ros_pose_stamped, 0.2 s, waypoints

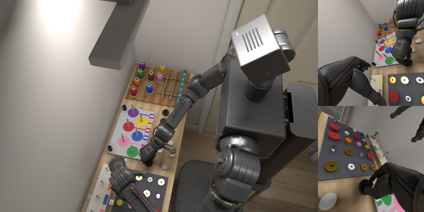R 378 74 52, 0 0 -100, 72 69 0, 4, tips 13 28 104, 13 51 105, 5 37 59, -8 34 52, -18 33 48. L 451 189 196, 0 0 -100, -57 82 0, 81, tips 13 10 103, 18 -89 104, 3 -89 105, -11 -90 102, -24 -88 86. Base. Camera 236 504 1201, 12 -54 -83, -98 -21 0
right_pose: {position: {x: 0.3779, y: 0.0737, z: 0.0524}, orientation: {x: -0.392, y: -0.920, z: 0.002, w: 0.001}}
right_gripper: {position: 0.0036}
right_thumb: {thumb_x: 0.0126, thumb_y: 0.0277, thumb_z: 0.1041}
right_index: {index_x: 0.0132, index_y: 0.0513, index_z: 0.1052}
right_middle: {middle_x: 0.0054, middle_y: 0.0366, middle_z: 0.0589}
right_ring: {ring_x: -0.0081, ring_y: 0.0337, ring_z: 0.0525}
right_little: {little_x: -0.0177, little_y: 0.0332, little_z: 0.0475}
left_pose: {position: {x: 0.4515, y: 0.1891, z: 0.1959}, orientation: {x: 0.301, y: -0.954, z: -0.001, w: 0.001}}
left_gripper: {position: 0.0806}
left_thumb: {thumb_x: 0.0126, thumb_y: 0.0103, thumb_z: 0.1033}
left_index: {index_x: 0.0177, index_y: -0.0890, index_z: 0.1043}
left_middle: {middle_x: 0.0033, middle_y: -0.0895, middle_z: 0.1053}
left_ring: {ring_x: -0.0106, ring_y: -0.0901, ring_z: 0.1021}
left_little: {little_x: -0.0237, little_y: -0.0879, little_z: 0.0858}
base: {forward: 0.0000, left: 0.0000, turn_left: 0.000}

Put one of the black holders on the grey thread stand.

right_pose: {position: {x: 0.4188, y: 0.0556, z: 0.0998}, orientation: {x: -0.396, y: -0.918, z: 0.003, w: 0.002}}
right_gripper: {position: 0.0006}
right_thumb: {thumb_x: 0.0137, thumb_y: 0.0387, thumb_z: 0.1007}
right_index: {index_x: 0.0149, index_y: 0.0401, index_z: 0.1014}
right_middle: {middle_x: 0.0054, middle_y: 0.0366, middle_z: 0.0559}
right_ring: {ring_x: -0.0082, ring_y: 0.0338, ring_z: 0.0513}
right_little: {little_x: -0.0167, little_y: 0.0332, little_z: 0.0455}
left_pose: {position: {x: 0.4517, y: 0.1892, z: 0.1958}, orientation: {x: 0.301, y: -0.954, z: -0.001, w: 0.001}}
